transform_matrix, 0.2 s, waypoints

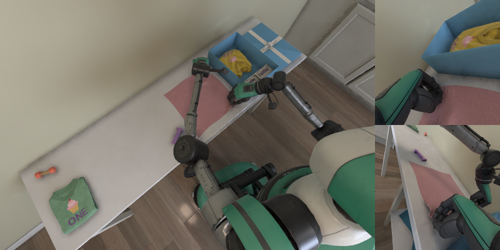R 483 -86 12, 5 9 -99, 51 85 10, 0, tips 16 44 121, 21 57 124, 4 57 124, -12 55 122, -28 57 109. L 705 -22 12, 8 -7 -99, -86 50 -10, 0, tips 16 -45 121, 21 -55 124, 4 -56 123, -12 -53 122, -27 -55 109. Base. Camera 236 293 759, 30 -15 -94, -42 -91 1
right matrix: -0.859 0.509 0.049 0.483 0.512 0.855 0.088 -0.086 0.003 0.100 -0.995 0.012; gripper: 0.000; thumb: 0.016 0.044 0.121; index: 0.021 0.057 0.124; middle: 0.004 0.057 0.124; ring: -0.012 0.055 0.122; little: -0.028 0.057 0.109
left matrix: -0.506 -0.859 0.080 0.705 -0.862 0.502 -0.068 -0.022 0.018 -0.103 -0.994 0.012; gripper: 0.000; thumb: 0.016 -0.045 0.121; index: 0.021 -0.055 0.124; middle: 0.004 -0.056 0.123; ring: -0.012 -0.053 0.122; little: -0.027 -0.055 0.109
base: 0.000 0.000 0.000

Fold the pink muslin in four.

right matrix: -0.859 0.509 0.042 0.484 0.511 0.857 0.071 -0.084 0.000 0.082 -0.997 0.024; thumb: 0.016 0.047 0.120; index: 0.021 0.054 0.123; ring: -0.012 0.056 0.122
left matrix: -0.505 -0.860 0.073 0.705 -0.863 0.502 -0.063 -0.020 0.018 -0.095 -0.995 0.022; gripper: 0.001; thumb: 0.016 -0.047 0.120; index: 0.021 -0.051 0.123; middle: 0.004 -0.055 0.124
